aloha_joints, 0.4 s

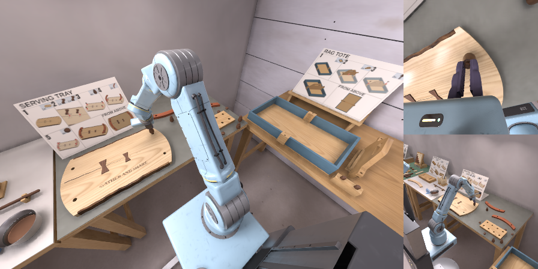R joints 4 31 18 106 -44 36 -136, 605 60 83, 32 -9 -94, -26 -97 1, 11. Torso joints 480. Base. Camera 4 139 615, 54 -39 -75, -58 -81 0
[0.068, 0.549, 0.308, 1.848, -0.776, 0.627, -2.372, 0.15, 0.480, 0.000, 0.000, 0.000]

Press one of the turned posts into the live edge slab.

[0.056, 0.573, 0.290, 1.849, -0.790, 0.596, -2.342, 0.00, 0.480, 0.000, 0.000, 0.000]
